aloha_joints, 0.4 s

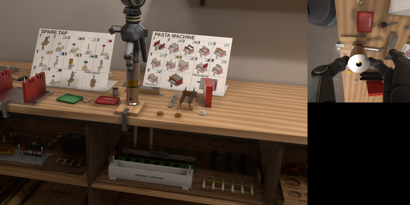R joints 22 38 -18 89 15 54 -47, 668 -421 197, 2 0 -100, 100 3 2, 50, tips 0 -38 175, 30 95 176, 0 36 178, -30 101 174. Torso joints 557. Camera -794 -851 600, 91 21 -35, 23 -97 3
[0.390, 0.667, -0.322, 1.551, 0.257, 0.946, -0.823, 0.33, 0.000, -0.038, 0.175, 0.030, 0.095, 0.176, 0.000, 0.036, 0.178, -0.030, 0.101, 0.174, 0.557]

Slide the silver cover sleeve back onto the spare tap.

[0.398, 0.696, -0.309, 1.570, 0.268, 0.894, -0.832, 0.23, 0.000, -0.006, 0.164, 0.030, 0.095, 0.176, 0.000, -0.013, 0.157, -0.030, 0.101, 0.174, 0.557]
